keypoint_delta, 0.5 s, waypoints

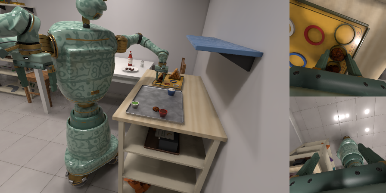R -375 239 514, 0 100 0, -99 0 16, 110. L 170 428 1234, -1 100 1, -98 -1 21, 46. Base. Camera 460, 4 44 90, 100 -8 0

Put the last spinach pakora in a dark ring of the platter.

R500500500 L494463460499500508503500490 B500500500
